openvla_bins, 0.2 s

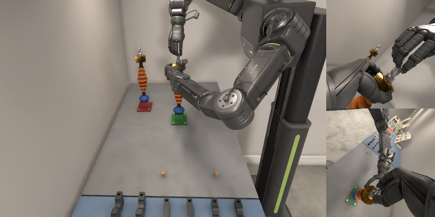R 77 -257 1051, 9 73 68, -20 68 -71, 18, tips 13 24 104, 18 54 105, 3 55 105, -10 54 102, -23 56 92. L 68 -196 1083, 48 -37 80, 88 21 -43, 49, tips 13 -8 104, 17 -70 105, 3 -70 105, -10 -69 102, -24 -67 92. Base. Camera 663, -4 -87 -49

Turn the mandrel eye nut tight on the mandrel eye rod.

128 126 131 123 49 83 55 128 128 128 128 128 128 128 128 128 128 128 128 128 128 128 128 128 128 128 128 128 108 127 128 128 128 128 128 129 128 128 128 128 128 128 128 128 128 128 128
